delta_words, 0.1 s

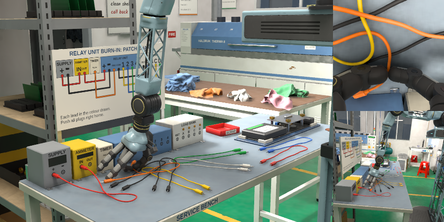R -139 565 1588, -23 95 20, -78 -5 -63, 0, tips 0 -13 158, 30 122 160, 0 9 161, -30 125 157. Base. Camera 571, 0 21 98, 100 1 0

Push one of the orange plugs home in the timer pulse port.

R down 3t500506495i500499500m500488492r500495505 B500500500
